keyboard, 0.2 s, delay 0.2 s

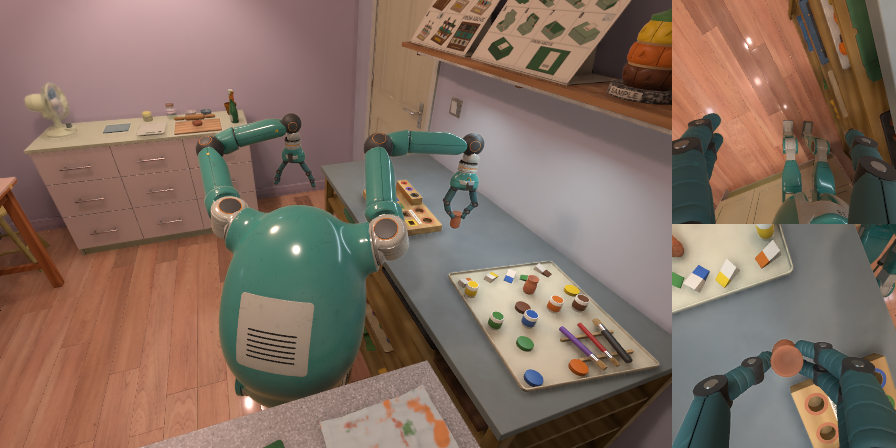R 424 642 1006, -6 97 -23, -100 -4 9, 21, tips 0 -18 145, 12 19 146, -12 19 146. L -156 647 1240, 0 100 0, 98 0 -20, 126, tips 0 75 145, 12 -74 147, -12 -74 147. Base. Camera 796, 1 56 83, 100 -1 0

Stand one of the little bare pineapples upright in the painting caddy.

R> a16 f9 w41 q4 x15
